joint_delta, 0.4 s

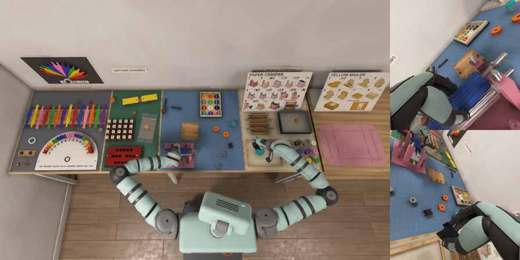R joints 69 92 -56 116 113 -59 18, 488 -271 199, -1 0 -100, 76 65 0, 18, tips 13 23 104, 20 54 105, 5 54 105. L joints 96 73 -100 127 65 -69 113, 485 200 101, -1 -2 -100, -100 -1 1, 29, tips 14 -18 104, 20 -59 105, 5 -59 106. Torso joints 218. Base. Camera 111 99 1420, 37 0 -93, 0 -100 0

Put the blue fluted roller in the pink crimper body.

R500500500500500500500485t501515496i499492498m500492497 L487495499497484502506485t503467487i498517495m499517494 B500500500
